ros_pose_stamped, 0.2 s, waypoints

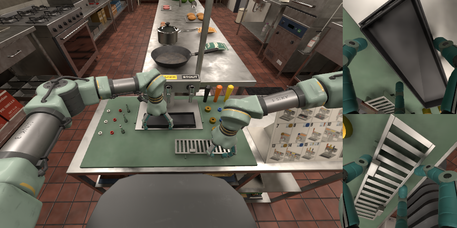R 386 -196 840, 0 0 -100, -100 0 0, 66, tips 0 -58 146, 24 22 145, -24 21 145. L 535 64 845, 0 -1 -100, 100 1 0, 119, tips 0 68 147, 58 -34 146, -58 -34 146. Base. Head 0 48. Camera 106 -1 1383, 67 0 -75, 0 -100 0
right_pose: {position: {x: 0.3858, y: -0.1956, z: 0.8398}, orientation: {x: -0.709, y: 0.705, z: 0.000, w: 0.001}}
right_gripper: {position: 0.0665}
right_thumb: {thumb_x: 0.0000, thumb_y: -0.0584, thumb_z: 0.1459}
right_index: {index_x: 0.0244, index_y: 0.0219, index_z: 0.1449}
right_middle: {middle_x: -0.0244, middle_y: 0.0214, middle_z: 0.1448}
left_pose: {position: {x: 0.5353, y: 0.0636, z: 0.8448}, orientation: {x: 0.703, y: 0.711, z: -0.002, w: 0.002}}
left_gripper: {position: 0.1193}
left_thumb: {thumb_x: 0.0000, thumb_y: 0.0684, thumb_z: 0.1467}
left_index: {index_x: 0.0580, index_y: -0.0343, index_z: 0.1464}
left_middle: {middle_x: -0.0578, middle_y: -0.0342, middle_z: 0.1465}
base: {forward: 0.0000, left: 0.0000, turn_left: 0.000}
head: {pan: 0.001, tilt: 0.836}

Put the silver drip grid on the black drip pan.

right_pose: {position: {x: 0.3857, y: -0.1956, z: 0.8401}, orientation: {x: -0.709, y: 0.705, z: -0.001, w: 0.001}}
right_gripper: {position: 0.0515}
right_thumb: {thumb_x: 0.0000, thumb_y: -0.0323, thumb_z: 0.1443}
right_index: {index_x: 0.0148, index_y: 0.0066, index_z: 0.1399}
right_middle: {middle_x: -0.0142, middle_y: 0.0069, middle_z: 0.1399}
left_pose: {position: {x: 0.5355, y: 0.0639, z: 0.8495}, orientation: {x: 0.703, y: 0.711, z: -0.003, w: 0.002}}
left_gripper: {position: 0.1192}
left_thumb: {thumb_x: 0.0000, thumb_y: 0.0679, thumb_z: 0.1468}
left_index: {index_x: 0.0580, index_y: -0.0346, index_z: 0.1461}
left_middle: {middle_x: -0.0582, middle_y: -0.0343, middle_z: 0.1464}
